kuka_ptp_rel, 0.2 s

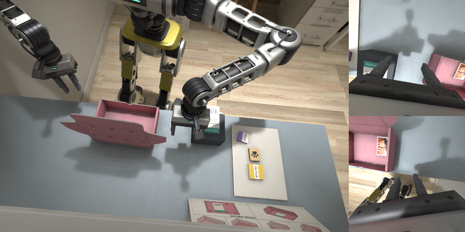R joints 109 50 -109 123 91 -64 41, 404 -132 955, 20 23 -95, 52 -85 -9, 33. L joints 104 69 -105 115 83 -79 58, 431 312 945, 21 4 -98, 21 -98 1, 81. Torso joints 387. Base. Camera 657 304 1586, -39 -7 -92, -30 95 5

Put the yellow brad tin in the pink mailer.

L: PTP_REL {A1 -1.08, A2 6.66, A3 0.82, A4 -4.24, A5 -0.08, A6 0.81, A7 -10.42}
L: GRIP(82.8)
